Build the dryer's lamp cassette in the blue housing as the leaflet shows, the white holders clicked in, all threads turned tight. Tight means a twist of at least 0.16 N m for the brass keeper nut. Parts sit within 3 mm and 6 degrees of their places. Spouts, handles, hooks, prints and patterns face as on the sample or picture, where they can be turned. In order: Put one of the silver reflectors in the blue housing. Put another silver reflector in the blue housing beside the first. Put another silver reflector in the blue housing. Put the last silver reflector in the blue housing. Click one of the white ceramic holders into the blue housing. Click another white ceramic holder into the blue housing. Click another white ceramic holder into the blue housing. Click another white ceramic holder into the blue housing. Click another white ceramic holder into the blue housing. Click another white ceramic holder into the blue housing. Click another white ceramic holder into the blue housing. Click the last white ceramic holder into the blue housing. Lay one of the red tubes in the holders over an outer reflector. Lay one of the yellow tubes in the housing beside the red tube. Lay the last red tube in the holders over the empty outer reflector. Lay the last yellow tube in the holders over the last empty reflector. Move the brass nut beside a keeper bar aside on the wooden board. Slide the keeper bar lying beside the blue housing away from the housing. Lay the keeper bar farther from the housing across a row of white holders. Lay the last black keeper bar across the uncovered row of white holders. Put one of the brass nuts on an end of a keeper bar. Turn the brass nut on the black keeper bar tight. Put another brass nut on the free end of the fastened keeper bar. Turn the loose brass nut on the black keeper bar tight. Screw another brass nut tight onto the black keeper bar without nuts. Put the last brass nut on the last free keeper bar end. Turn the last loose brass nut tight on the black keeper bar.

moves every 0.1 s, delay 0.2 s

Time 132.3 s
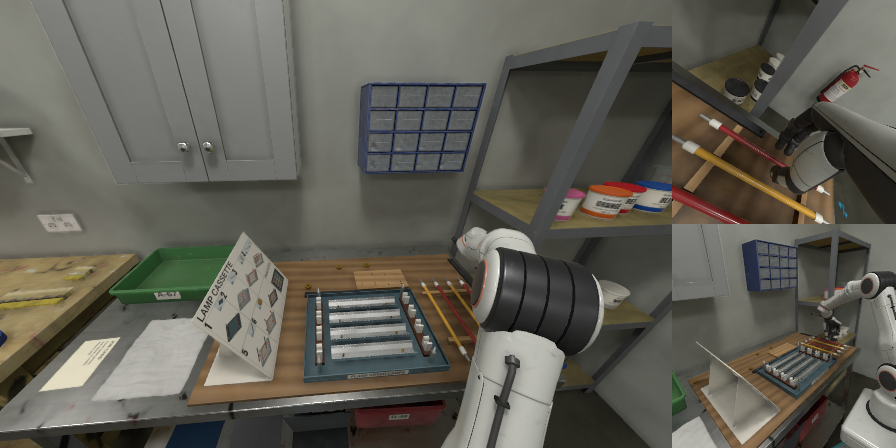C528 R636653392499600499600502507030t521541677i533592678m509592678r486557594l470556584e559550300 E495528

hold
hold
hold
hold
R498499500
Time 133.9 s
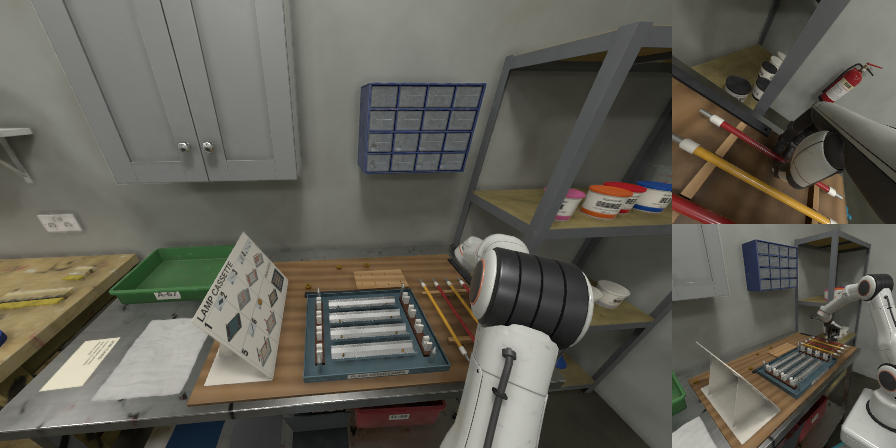C528 R636660392500600500600500507012t522549677i533582679m509582678r486557594l470556584e560551302 E495528

Rt500505498i499496498m500496498r500500499
Rt500510496i499494497m500494497r500500496l500500496
Rt501513496i498492497m500493497l501500496
Rr500500496
Rr500500496l501501496
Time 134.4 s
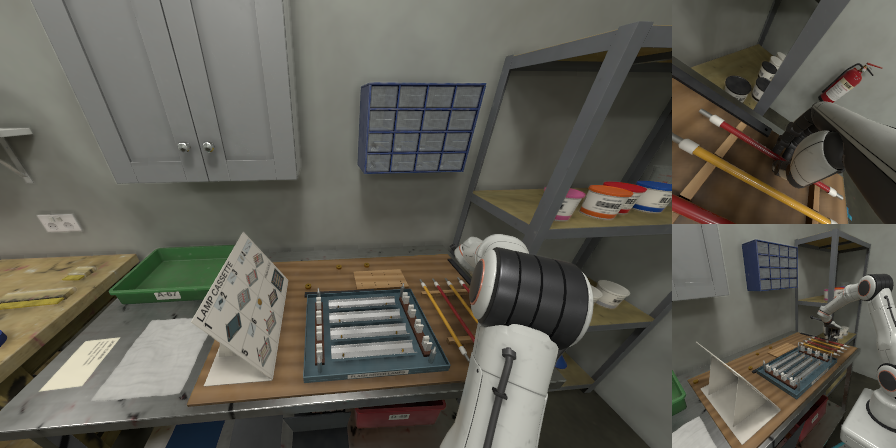C528 R636660392500600500600500507008t522551676i534580679m509581678r486557592l470556583e560551302 E495528

Rr500500496
R499496499r500501496l500501497
R498485498500501500500r500501496l500501497
R495473497500503500500
R483465493500507500500r499501496l500501497
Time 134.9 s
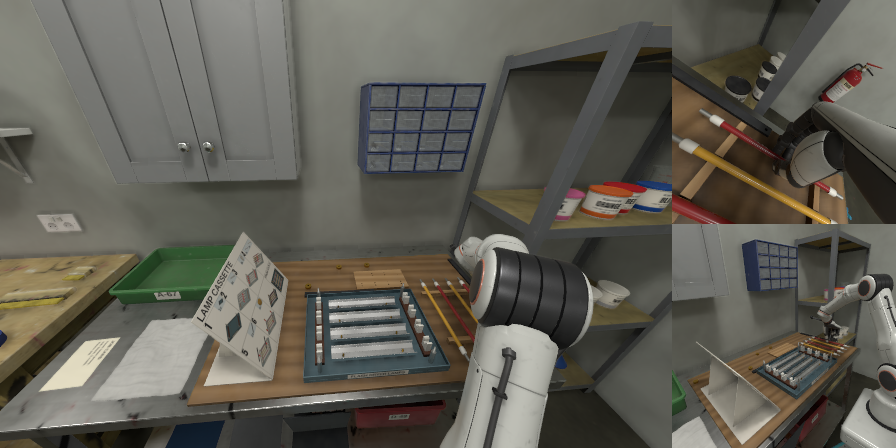C528 R636660392500600500600500507007t522552676i534580678m509580678r486557586l470557577e560551302 E495528

R471463488500512500500
R463470485500516500500
R458479484499518501500r500502498l500501498
R456486483499518501500
R456489483499518501500
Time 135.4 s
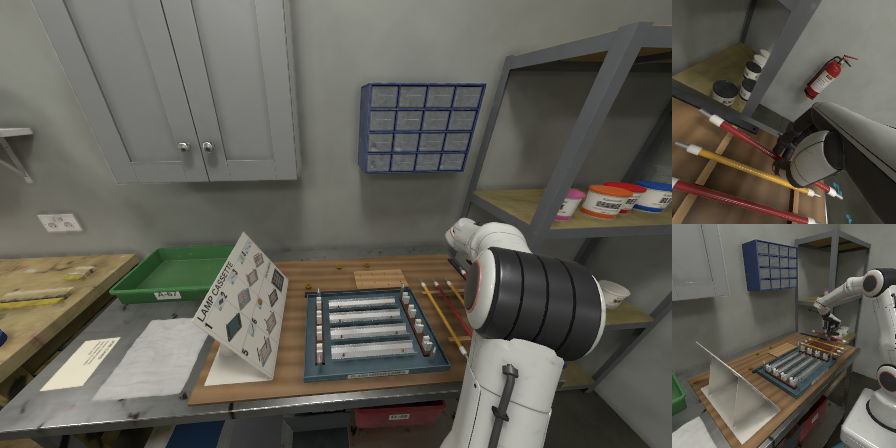C528 R625643388501600501599499489007t522552676i533580678m509580678r486558581l469558574e553546296 E495528

R456492482499519502500r499502499
R457494483499519502500
R456496483498518501500
R456498483498518501500
R456498483499518502500
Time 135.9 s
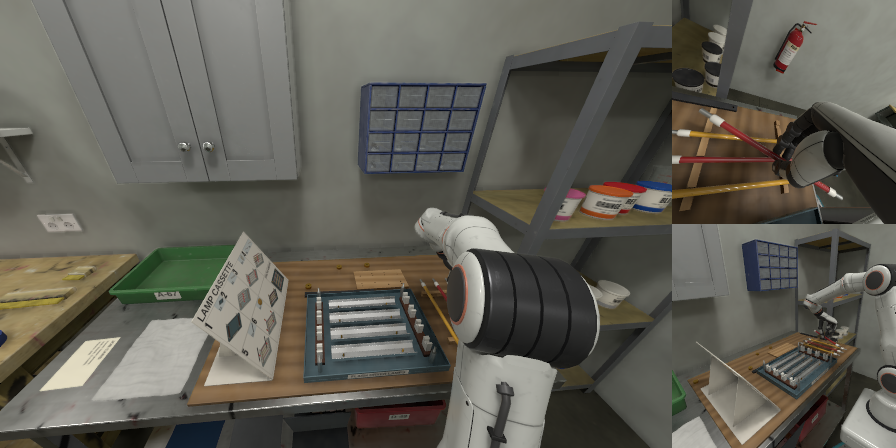C528 R599637379501600502588500453007t522552676i533580678m509580678r485561579l469559572e545544292 E495528

R457499483499518502500
R457499483499519502500
R457499483499518502500
R457498483499518501500
R456499483499519501500
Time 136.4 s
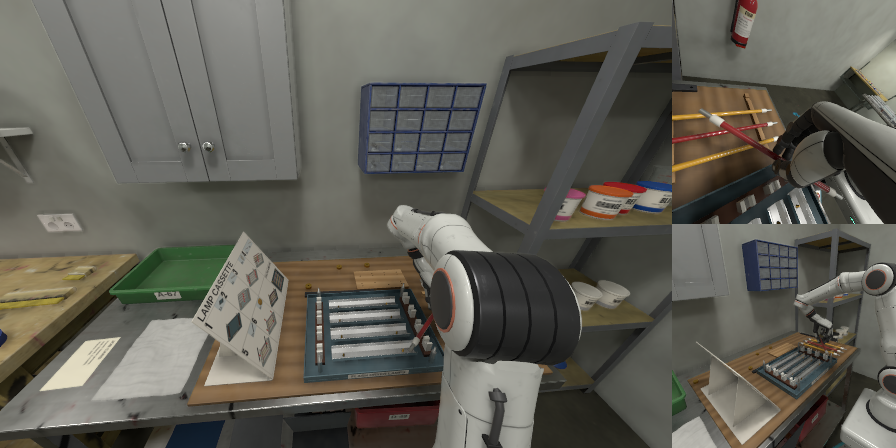C528 R578636371501600501569500428007t522552676i533580678m509580678r485561579l469559572e541543291 E495528

R457500483499519502500
R457501483499518502500
R457502483499518502500
R457505483499519502500
R457510482499519502500
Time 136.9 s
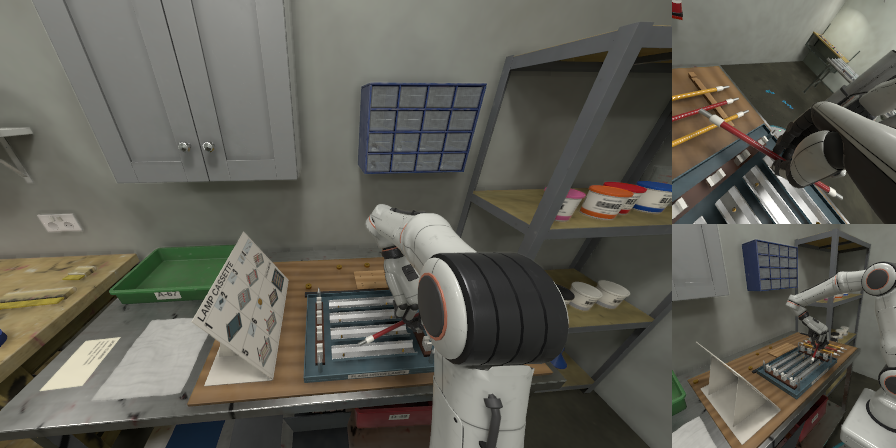C528 R554636362502600501541501409007t522552676i533580678m509580678r485561579l469559572e537543291 E495528

R460516484499517502500
R471521488500513501500
R482523492500509501500
R493515496
hold
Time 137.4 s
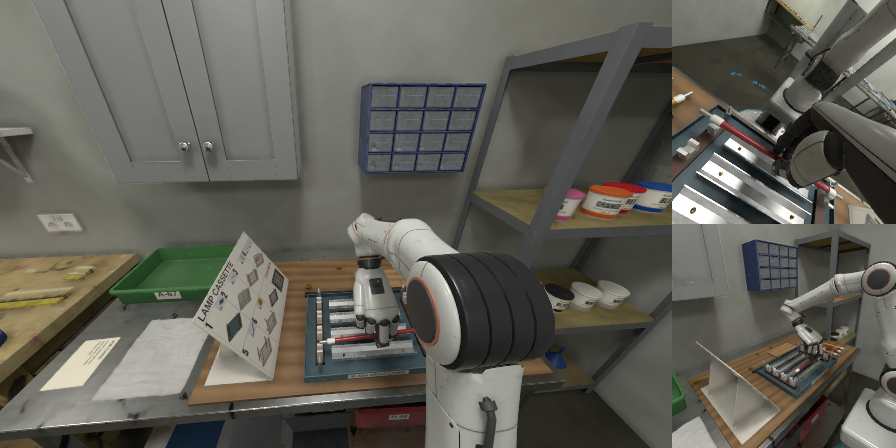C528 R533643355502600501510500401007t522552676i533580678m509580678r485561579l469559572e535543291 E495528

R500500499500500502500
hold
R501500499
R501504498500500501500
R501508498
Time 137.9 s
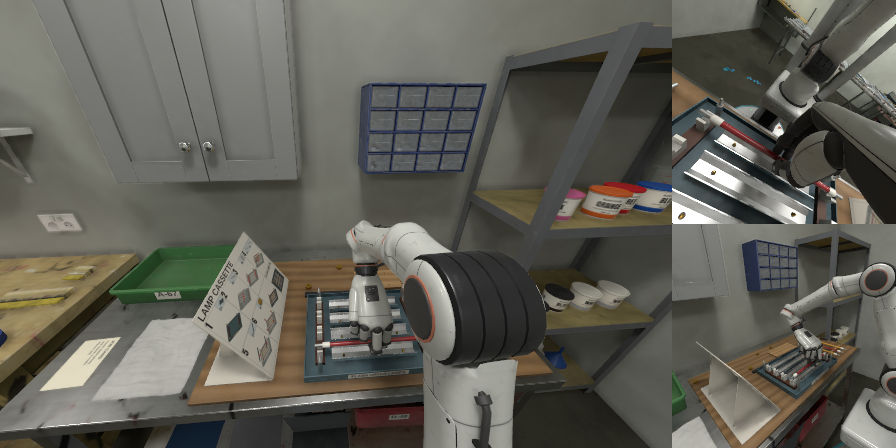C528 R531647354501600500507500400007t522552676i533580678m509580678r485561579l469559572e534543292 E495528

R501510499499500501500
R501509499
R501505499
hold
hold
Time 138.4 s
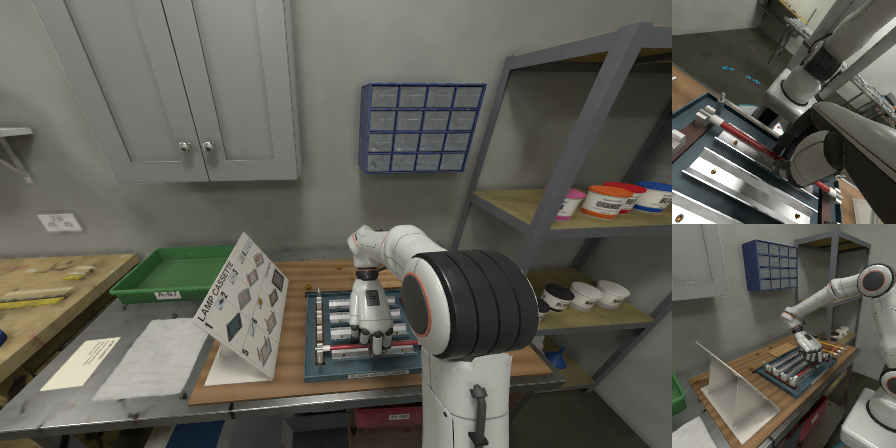C528 R531652353499600499507499400007t522552676i533579678m509580678r485561579l469559572e535544294 E495528

Rt501506498i500497499m500497499
R500499499t500501500i500499500m500499500
Rt500499500i500501500m500501500
Rt500499500i500502500m500502500
Rt500498500i500503500m500503500
Rt500498500i500503500m500503500
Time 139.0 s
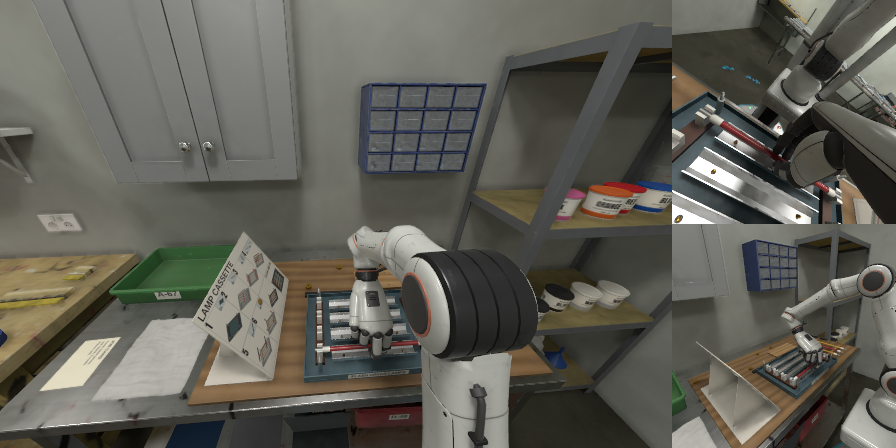C528 R531651353499600499507499400010t522550677i534580679m509581678r485561579l469559572e535544294 E495528

Rt500494500i500507500m500506500r500498505l501498505
Rt500496500
Rr500497510l501497508
Rr500499506l500499505
R502499499r500500505l500500504
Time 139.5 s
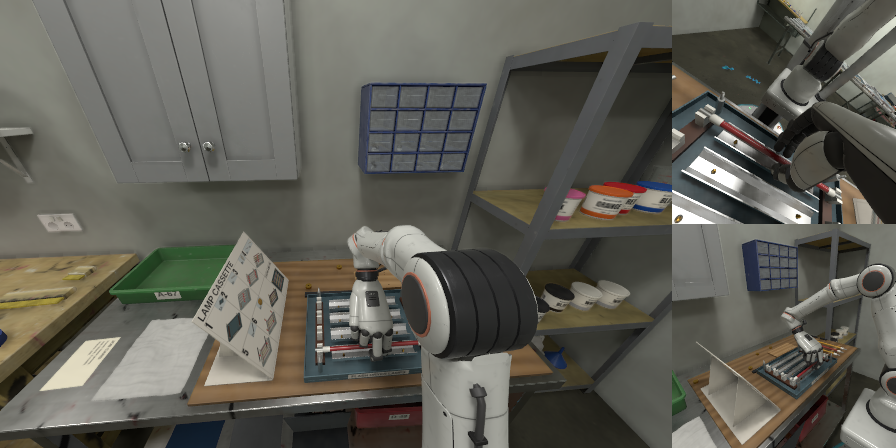C528 R531651353499600499507499400022t521545677i534588678m509588678r485559585l469557577e535544294 E495528

Rr500500503l501500502
Rr500499504l501500502
Rr500500502l501500502
Rr500499502l501500502
hold
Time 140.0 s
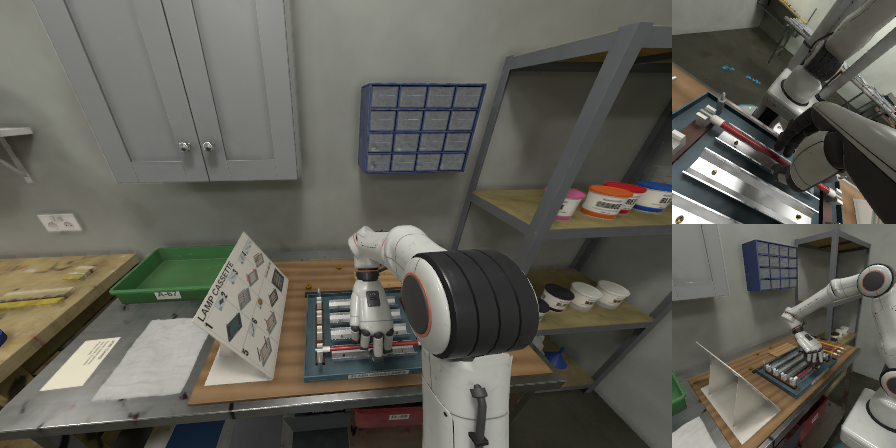C528 R531651353499600499507499400023t521544677i534588678m509588678r486558593l469556583e535544293 E495528

R502493500t500497500i500504500m500504500l501499501
R504481501500498500500
R512476504500494500500t500497500
R526479509501488499500
R535486513500483499500
R538492515500482499500
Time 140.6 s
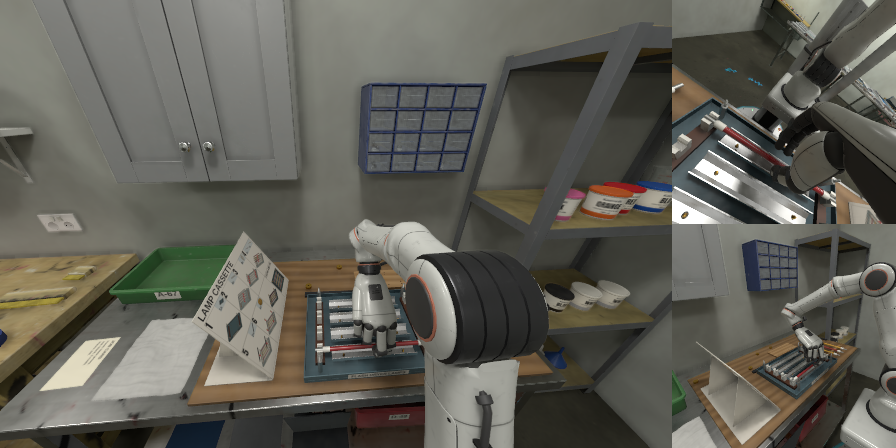C528 R534645354499600499511499401029t521541677i534592678m509592678r486557594l470555584e535543292 E495528

R537498515500482499500
R537499515500482499500
R537500515500482499500
R538500515501482499500
R537500514501482498500
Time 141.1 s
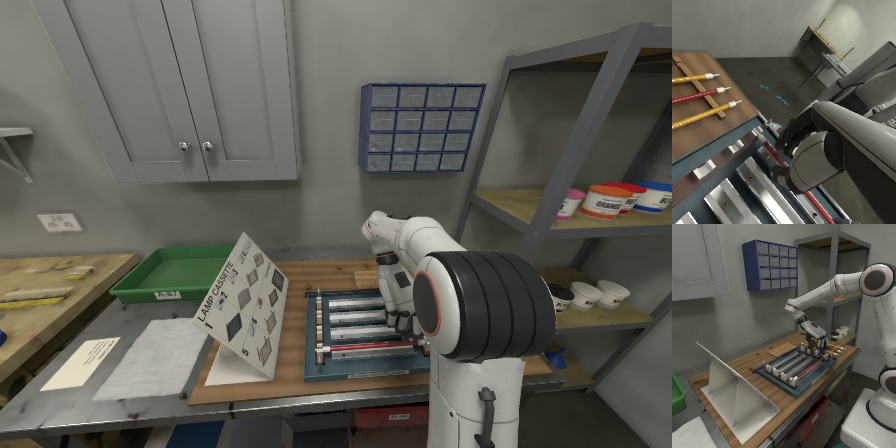C528 R553641362499600499543500409030t521541677i534592678m509592678r486557594l470555584e537544293 E495528

R538499515501482498500
R537500515501482499500
R538500515501482499500
R537499515501482499500
R537499515501482499500
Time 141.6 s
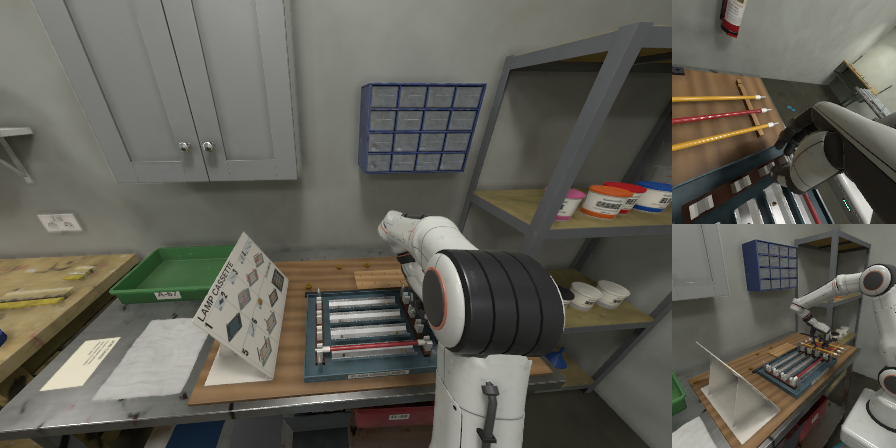C528 R573641371499600499570500429030t521541677i534592678m509592678r486557594l470555584e540544293 E495528

R537499515501482498500
R537500514501482498500
R537500514502482499500
R537501514502482499500
R537502515501482499500
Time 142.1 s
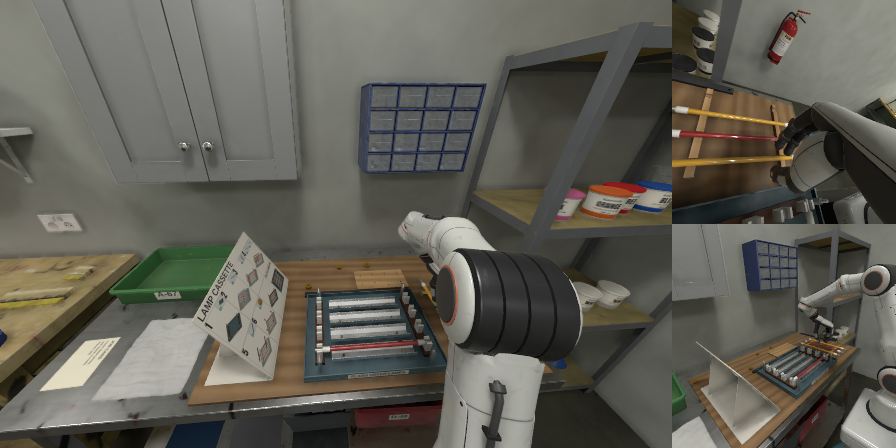C528 R594641379499600498590500457030t521541677i534592678m509592678r486557594l470555584e544544293 E495528

R537505515501483499500
R537509515502482499500
R536514514502482499500
R531519512502485499500
R521523508502490498500
